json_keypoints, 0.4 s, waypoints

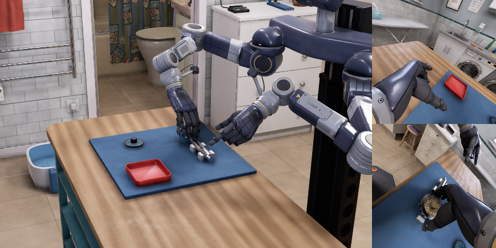R 460 -192 55, -1 -1 -100, 8 100 -1, 89, tips 15 -5 125, 21 98 125, 4 99 125, -13 99 122, -27 96 107. L 555 69 151, 54 -61 -57, -75 -66 0, 72, tips 15 12 123, 15 -106 124, 6 -44 74, -10 -40 66, -21 -39 60. Base. Camera 1536 1210 817, -56 -73 -39, -80 61 1
{"right": {"points": [460.6, -191.2, 175.1, 455.3, -246.2, 55.5, 464.2, -138.1, 54.6], "thumb": [15.0, -5.1, 124.6], "index": [21.2, 98.2, 125.4], "middle": [4.3, 98.8, 125.4], "ring": [-12.5, 98.7, 121.8], "little": [-27.3, 95.5, 106.7]}, "left": {"points": [490.1, 143.0, 219.9, 520.6, 39.1, 150.8, 589.6, 99.7, 151.2], "thumb": [15.1, 12.3, 123.0], "index": [15.4, -105.5, 123.8], "middle": [5.8, -43.5, 74.1], "ring": [-10.1, -40.1, 66.4], "little": [-21.3, -39.0, 60.0]}, "base": [0.0, 0.0, 0.000]}

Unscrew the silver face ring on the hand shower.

{"right": {"points": [458.5, -192.5, 175.4, 419.6, -231.0, 55.5, 496.0, -153.3, 55.3], "thumb": [15.0, -5.5, 124.5], "index": [21.3, 98.2, 125.3], "middle": [4.3, 98.7, 125.4], "ring": [-12.5, 98.5, 121.7], "little": [-27.8, 98.0, 105.7]}, "left": {"points": [490.0, 143.3, 219.6, 520.6, 39.4, 150.5, 589.4, 99.9, 150.8], "thumb": [15.0, 12.0, 123.1], "index": [15.7, -105.6, 124.2], "middle": [5.8, -43.5, 74.0], "ring": [-10.2, -40.1, 66.7], "little": [-21.1, -39.1, 60.0]}}
